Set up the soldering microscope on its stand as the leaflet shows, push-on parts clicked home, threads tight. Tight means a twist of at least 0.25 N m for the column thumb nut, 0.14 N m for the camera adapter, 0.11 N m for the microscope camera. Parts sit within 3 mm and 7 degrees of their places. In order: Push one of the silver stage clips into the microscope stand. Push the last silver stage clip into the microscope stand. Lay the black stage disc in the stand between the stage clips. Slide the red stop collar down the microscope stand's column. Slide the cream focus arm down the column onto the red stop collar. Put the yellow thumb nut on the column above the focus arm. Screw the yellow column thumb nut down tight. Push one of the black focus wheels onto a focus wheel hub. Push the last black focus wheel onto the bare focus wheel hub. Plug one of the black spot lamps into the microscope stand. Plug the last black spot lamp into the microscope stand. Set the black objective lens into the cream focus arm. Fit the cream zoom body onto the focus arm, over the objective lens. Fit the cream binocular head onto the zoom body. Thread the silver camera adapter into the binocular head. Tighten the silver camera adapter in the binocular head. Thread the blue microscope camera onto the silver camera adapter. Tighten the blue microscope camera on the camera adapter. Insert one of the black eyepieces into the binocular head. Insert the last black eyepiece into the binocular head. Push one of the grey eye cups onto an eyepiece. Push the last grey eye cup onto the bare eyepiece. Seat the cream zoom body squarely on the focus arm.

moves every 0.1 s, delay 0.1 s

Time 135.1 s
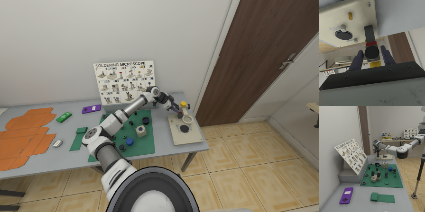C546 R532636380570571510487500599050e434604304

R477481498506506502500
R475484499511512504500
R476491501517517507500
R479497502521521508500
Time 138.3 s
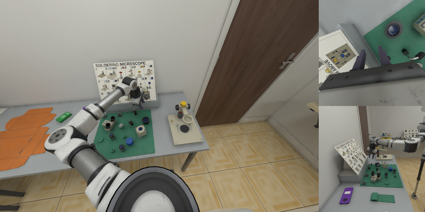C546 R469636389516596524475528407036e421586292

R482503503505531514500
R483503503504531514500e499495499
R483502503503531514500e499495499
R483502503503532514500
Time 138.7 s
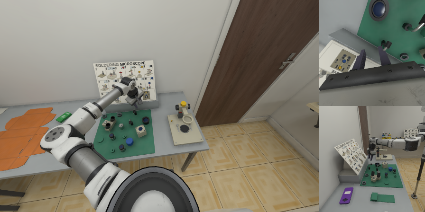C546 R462637390507596525432523431036e420583292

R482502503502531514500
R483502503501530514500
R486504503501526512500
R488507502501522510500
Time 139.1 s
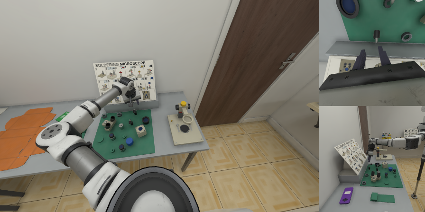C546 R454638391499596526405508468036e420579292

R492512501500514507500
R496515501500508504500
R499511500
hold
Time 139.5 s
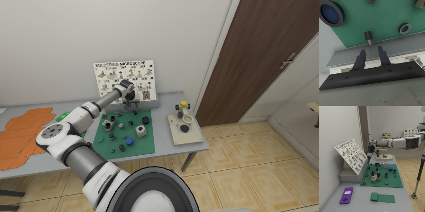C546 R451643392496596527401499487036e420579292

hold
hold
R501509500
R501517500499501500500
